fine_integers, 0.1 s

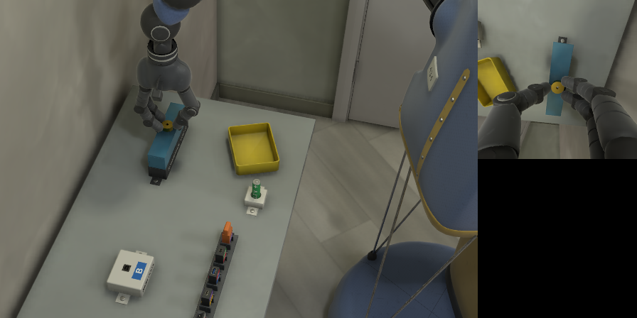R 696 -108 899, 0 1 -100, 97 -26 0, 18, tips 0 -23 177, 15 16 178, -15 18 179. Camera 674 1102 2117, -7 -66 -74, -100 9 2
69628,-10751,89950,-24926,-19065,-73,1756,0,-2314,17654,1517,1599,17798,-1517,1784,17853

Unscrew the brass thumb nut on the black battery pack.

69612,-10749,89808,-28277,-13635,-53,3278,0,-2924,17649,1517,2609,17792,-1517,2733,17864
